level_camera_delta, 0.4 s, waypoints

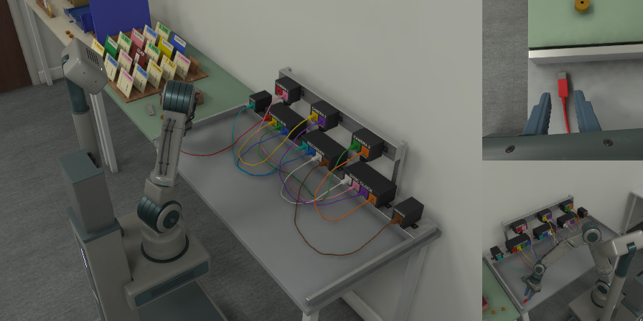R -301 1238 1742, -28 87 41, 82 0 57, 29. Base. Camera 1279, -1 62 79, 100 2 0

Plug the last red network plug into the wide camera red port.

R492528512500500500499 B500500500
